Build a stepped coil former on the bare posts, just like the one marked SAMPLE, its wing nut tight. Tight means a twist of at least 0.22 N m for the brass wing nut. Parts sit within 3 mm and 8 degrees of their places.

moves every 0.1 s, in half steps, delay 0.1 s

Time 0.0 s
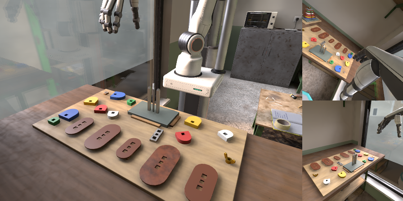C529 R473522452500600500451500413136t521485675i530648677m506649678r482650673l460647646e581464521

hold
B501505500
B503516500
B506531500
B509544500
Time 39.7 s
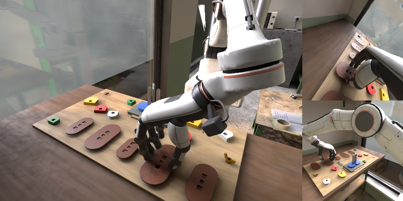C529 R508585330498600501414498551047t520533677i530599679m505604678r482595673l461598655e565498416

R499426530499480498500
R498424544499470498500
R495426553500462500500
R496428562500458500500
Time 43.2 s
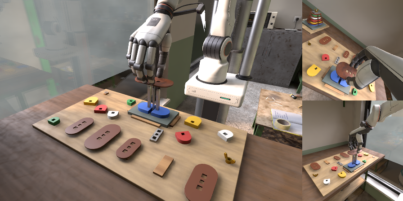C529 R504554391500600499448499414047t520533677i530599679m505604678r482595673l461598655e589460490

R502510499
R500514500
R500518500
R499520503
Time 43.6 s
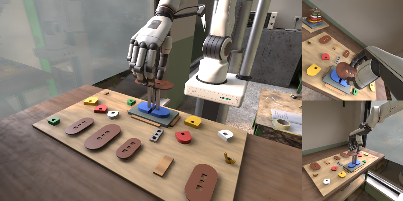C529 R504557391499600499448499415047t520533677i530599679m505604678r482595673l461598655e588460490

R501520502
R501518502
R500518500
R501520502
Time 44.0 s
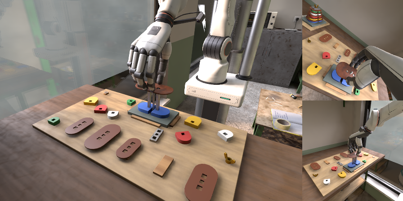C529 R504561391499600499448499415047t520533677i530599679m505604678r482595673l461598655e587460489

R501524502
R501530502
R498540501
R501546502
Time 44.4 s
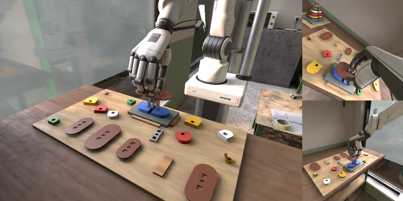C529 R504567391499600499448499415047t520533677i530599679m505604678r482595673l461598655e586460487

R501550502
R501544502
R501532502
R501520502
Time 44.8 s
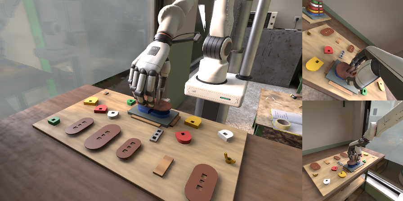C529 R504578392499600499448499415047t520533677i530599679m505604678r482595673l461598655e581460483

R501512502
R500508500
R500504500
R501502502
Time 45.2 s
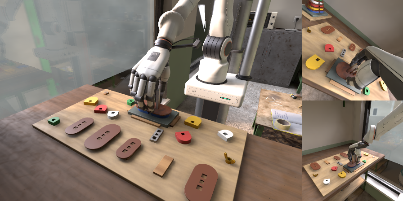C529 R504581391499600499448499415047t520533677i530599679m505604678r482595673l461598655e580460482

hold
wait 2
Rt502512497i500492498m500496499r500502500l500502500
Rt502504499i500499499m500500499r500507500l500507500
Rt502494499i500507499m500504499r500513500l500513500
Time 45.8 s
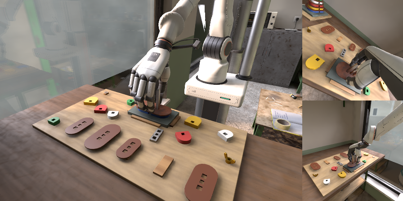C529 R504581391499600499448498415047t520533677i530599679m505604678r482595673l461598655e580460482

R500500500t501490500i500510500m500506500r500513500l500513500
R500500500t501488500i500510500
Rt500490500i500505500
Rt500497500
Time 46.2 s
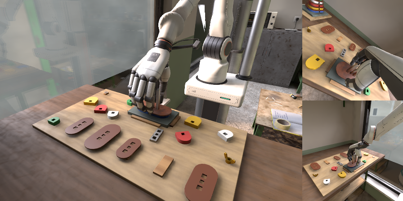C529 R504581391499600499448499415062t521525676i530608678m505609678r482609673l461612655e580460482

Rt500501500
hold
hold
R500486500
R503468501500498500500
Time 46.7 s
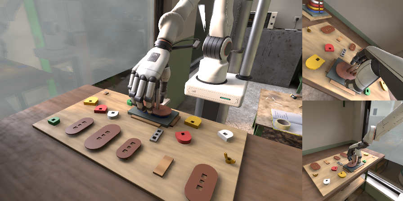C529 R504581391499600499448499415065t521523676i530610678m505610678r482610673l461613655e580460482

R509444496500488500500
R520422492500476500500
R531410486500460500500
R542408481499446498500
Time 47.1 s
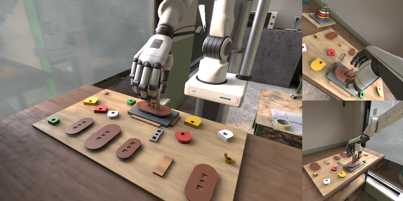C529 R508568390498600499460498408065t521523676i530610678m505610678r482610673l461613655e584460486

R547422477501438497500
R551444476501434497500
R551472478500432496500
R551494478500434496500
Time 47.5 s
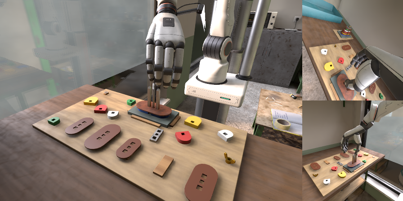C529 R518553385498600499506499400065t521523676i530610678m505610678r482610673l461613655e585460487

R551522476500434496500
R551552476500436496500
R551574476500436496500
R549588478501438497500
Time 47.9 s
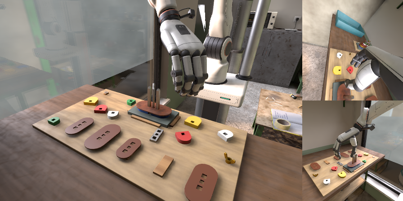C529 R530562380499600499558500418065t521523676i530610678m505610678r482610673l461613655e573461474

R544592480501446497500
R533584487501462497500
R519564494499478498500
R508538499499490498500
